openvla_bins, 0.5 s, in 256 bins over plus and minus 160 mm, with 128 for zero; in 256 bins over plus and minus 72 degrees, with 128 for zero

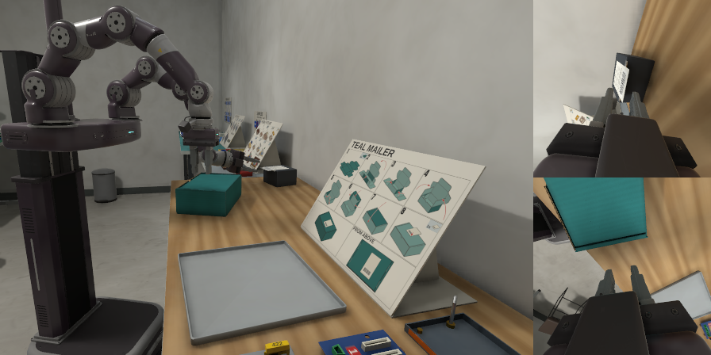R -195 -24 946, -3 98 21, 99 5 -12, 31. L -50 -52 1393, 87 17 47, -25 96 10, 32. Base. Camera 355, 3 -97 -22

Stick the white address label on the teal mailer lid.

128 128 128 128 128 128 85 158 133 144 128 128 128 0 128 128 128
